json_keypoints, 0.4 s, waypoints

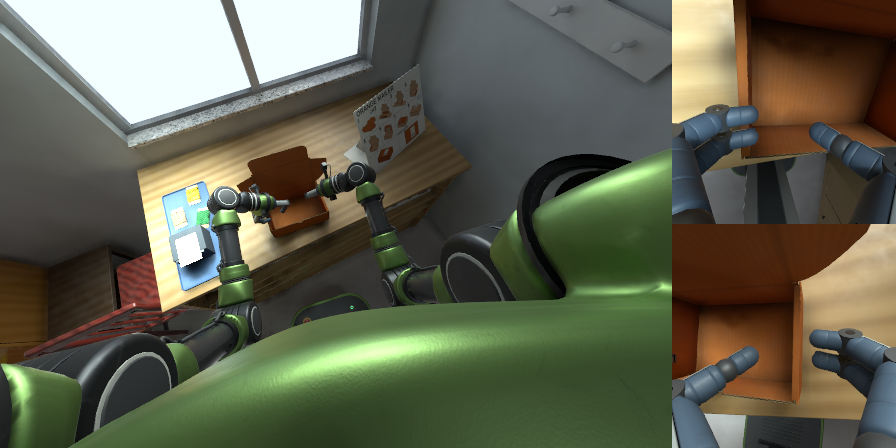R 562 -94 900, 48 23 -85, 18 -97 -16, 45, tips 0 -31 129, 12 30 131, -12 32 132. L 528 91 870, 10 -19 -98, 7 -98 20, 44, tips 0 31 130, 12 -30 131, -12 -30 131. Base. Camera 90 -18 1646, 39 -12 -91, -29 -96 0
{"right": {"points": [505.0, -121.5, 1002.3, 556.3, -62.7, 905.5, 568.3, -126.2, 895.3], "thumb": [0.0, -31.2, 129.3], "index": [11.5, 30.1, 130.6], "middle": [-11.5, 32.5, 131.8]}, "left": {"points": [515.4, 113.8, 987.5, 529.9, 59.2, 876.8, 525.7, 122.0, 864.0], "thumb": [0.0, 31.1, 129.7], "index": [11.5, -30.1, 130.7], "middle": [-11.5, -30.2, 130.7]}, "base": [0.0, 0.0, 0.000]}

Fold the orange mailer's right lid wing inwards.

{"right": {"points": [530.6, -183.3, 991.0, 592.1, -99.1, 923.4, 627.2, -152.9, 919.0], "thumb": [0.0, -31.5, 129.4], "index": [11.5, 29.8, 130.3], "middle": [-11.5, 29.9, 130.4]}, "left": {"points": [517.8, 110.9, 964.5, 528.4, 55.8, 853.7, 523.9, 118.4, 840.7], "thumb": [0.0, 31.6, 129.9], "index": [11.5, -30.0, 130.8], "middle": [-11.5, -30.1, 130.8]}, "base": [0.1, 0.1, 0.000]}
